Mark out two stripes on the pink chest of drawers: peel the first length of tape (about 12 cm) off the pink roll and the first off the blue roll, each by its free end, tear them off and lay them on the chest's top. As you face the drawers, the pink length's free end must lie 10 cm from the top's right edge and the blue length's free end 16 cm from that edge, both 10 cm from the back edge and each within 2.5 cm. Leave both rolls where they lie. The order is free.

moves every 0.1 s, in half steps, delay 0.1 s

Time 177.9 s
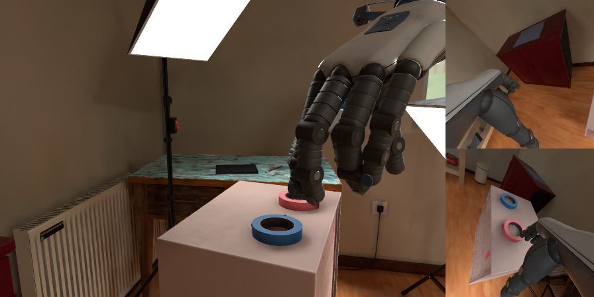C510 R576561489500600501414501449136t521485675i530648677m506649678r482650673l460647646e658493601 L537523342501600500586499551136t521516675i533352677m508351678r484430644l466416648e655520329

Lr501514451l503530440
Li501500500r501501482l501502469
Lr500499496l500497492
Lr500499498l501499496
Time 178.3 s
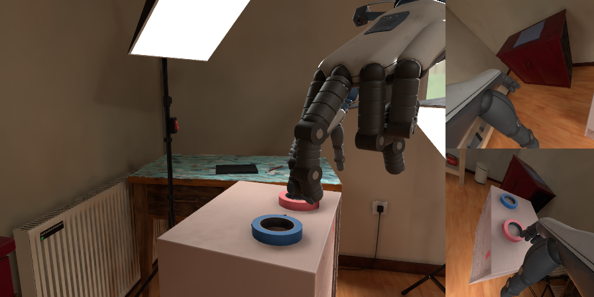C510 R576561489500600501414501450136t521485675i530648677m506649678r482650673l460647646e658493601 L537523342501600500586499551136t521516675i534352677m509351678r486443595l469444587e655520329

Ri498500500m500486500r500495501
Ri495500500m500451489r500467498l502482507 Lr500500499
Ri493500499m502422457r502419471l506440504 Ll500500498
Ri494500499m503432436r503417436l510412472
Rm503465447r503448428l508432436
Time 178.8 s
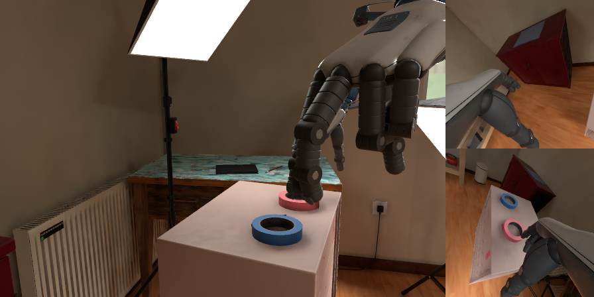C510 R576561490500600501414501450104t521485675i523648676m507571637r484570643l466584648e658493601 L537523342501600500586499551136t521516675i534352677m509351678r486443594l469444585e655520329

Rr501487452l503470440 Ll501500500
Rm500497490r501500482l501498469
Rm500500493r500501495l500503492
Rr500500498l501501496
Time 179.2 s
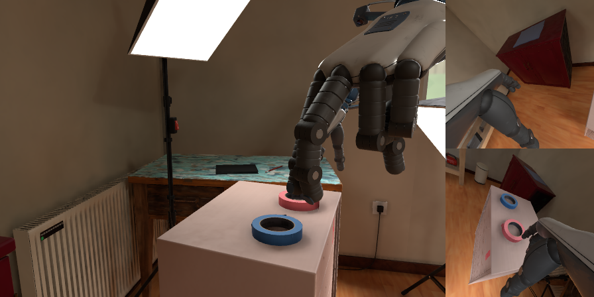C510 R576561489500600501414501450099t521484675i522648676m508561608r486557595l470555589e658493601 L537523342501600500586499551136t521516675i534352677m509351678r486443594l470444585e655520329

hold
hold
R498498492501492502500t500502500i499491502l500500498e492512494 L500502508501500502500t500498501i500505501m500502500e499496498
R493498483501484504500t500505501i500488502e489524491 L499506517503502503500t500495501i500508501m500505500e500496494
R485496475500474506500t500508501i500486501e478524488 L496512528505502503500t500492501i500510501m500508500e501492489
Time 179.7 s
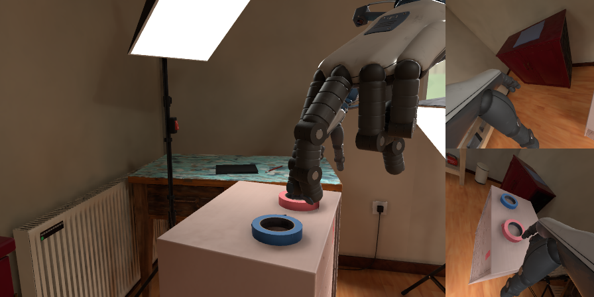C510 R575561489500600501416500447096t521486675i521643677m508562605r486557594l469556585e658496600 L536523343500600501586500551136t521515675i534355678m509352678r486443594l470444585e655519329

R481496470500468506500t500509501i500489500e468514491 L493516533506502505500t500490501i500510500m500510500e502490485
R477496465500462506500t500510500i500490500l501500500e448490494 L491520542507504504500t500489501i500510500m500511500e502488485
R476496461498460507500t500510500i500490500e433466499 L491522546508504506500i500510500m500511500e502490485
R476496461498460509500t500511500i500489500e425448501 L492526550510504505500t500496499i500510500m500511500e502494491
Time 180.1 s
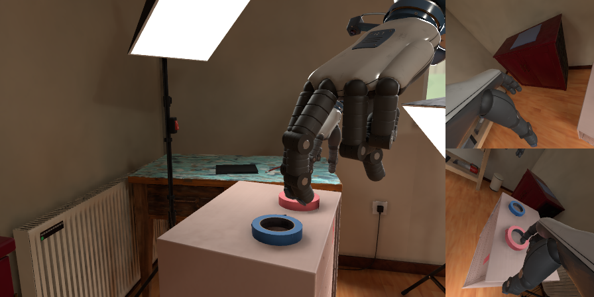C510 R571561482496600501430498428076t522498676i521628678m508562605r485557594l470556585e648494599 L534527351498600504587500549114t521502679i534369678m509365678r486443594l470444585e656517325

R477496463498460509500t500511500i500489500 L490528553510504507500t500498498i500511500m500511500e502508506
R478496461498460509500t500511500i500489500 L489528555510506507500t500495499i500511500m500511500
R477498463498460507500t500511500i500489500 L489528555509506508500t500492500i500511500m500511500
R476496461498462507500t500511500i500489500 L489528555508504506500t500490500i500510500m500511500
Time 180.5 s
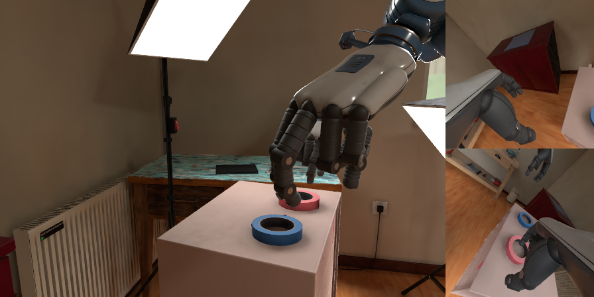C510 R565560474490599500454495411056t522511676i522613678m508562605r485557594l470556585e632482598 L531533362494599510589500546095t522496677i534382678m509379678r486443594l470444585e656520328

R476496461498462507500t500511500i500489500e412430478 L488528553510504507500t500489500i500511500m500511500
R476496461496460507500t500511500i500490500 L489528555510504507500t500489500i500511500m500511500
R477496463496460507500t500510500i500496500 L490528553509504508500t500489500i500511500m500511500
R477496463498460507500t500510500i500496500 L489526555509504508500t500489500i500505500m500511500
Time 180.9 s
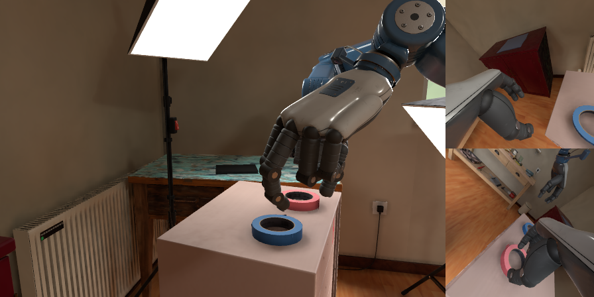C510 R560560467486599496481493402036t522525677i522601678m508562605r485557594l470556585e615467592 L528539373490598516590501544068t521483677i534396678m509393678r486443594l470444585e656525334

R475496464498460509500t500501500 L489530555508504506500t500489500i500504500m500505500
R474496462498460509500t501509498i501486497m500500498r500500497l500500498 L488528553508504506500t500489500m500504500
R474498462500462508500t500501500i499499500m500500501r501500500l501500500 L490528553510504507500t500500499m500501500e500516527
R476498461500462508500t500504500m500500501e422448427 L491528555510504507500t500493499i500505499m500505499r500500498l500500498
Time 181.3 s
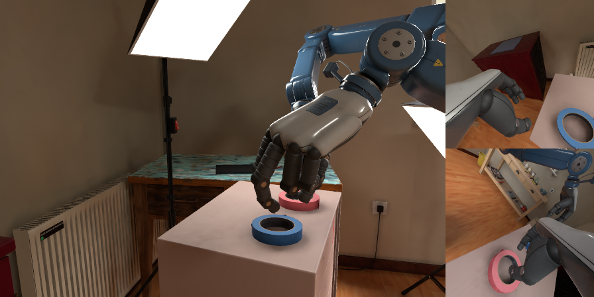C510 R554560459482598491509493401023t522533676i523593677m508562604r486557593l470556584e596447579 L524546385488597522591502541048t522470677i534402678m509401678r486443594l470444585e656529340

R478498461500460506500t500502500i500501500m500500501r500500501l500500501e435472435 L490528553509504508500t500499500i500500499m501500500r501500500l501500500
R479496462498460507500t501514498i502485497m500500496r499501497l500500497e442480438 L489528555509504508500t500496500i500499500r500500501l500500501
R476496461498460507500t499501500i499501500m501500500r499500500l500500501e443484433 L489528555509504508500t500499500i500499500m500499500r500500501l500500501e497506520
R476496461500460508500t500504500i500498500m500500499r500500499l501500500e445488433 L488528553509504508500t501489498i499505499m499505498r500500497l500500498e495494506
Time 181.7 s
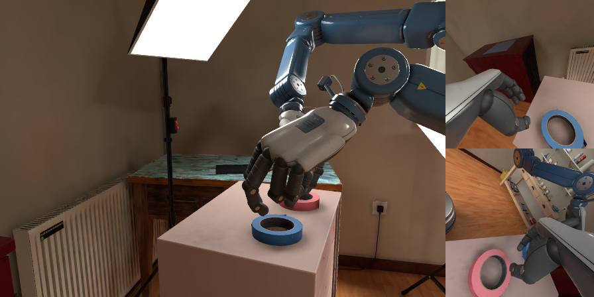C510 R548560452480597486537494407013t522541675i523589676m509562603r486557592l470556583e584441567 L521552397484595528592504538045t522468676i534402678m509402678r486443594l470444585e657532345

R478500461500460508500t499493502i498510502m500500503r500500502l500500502e448500434 L489532549509504508500t500499500i500499500m499500500r499500500l501500500e493496506
R476504459500460508500e447498426 L490534545510504505500t499500500i500499500m500500501r500500501e493498506
R474510460500462506500e442484409 L493530542508502506500t499503501i501497501m501497501l500500501e492492502
R474514460500464506500e442470394 L493524533506502505500e492492502
